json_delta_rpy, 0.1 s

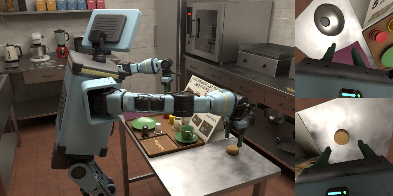R 627 -398 81, 0 1 -100, -1 -100 -1, 85. L 567 250 128, 2 -3 -100, -72 -70 0, 50. Base. Camera -142 -1288 742, 32 88 -36, 94 -35 -3

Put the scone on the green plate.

{"right": {"position": {"x": -0.1, "y": 0.0, "z": -2.8}}, "left": {"position": {"x": 19.0, "y": 2.0, "z": 2.1}, "rotation": {"roll": 0.3, "pitch": 0.4, "yaw": 0.2}}}
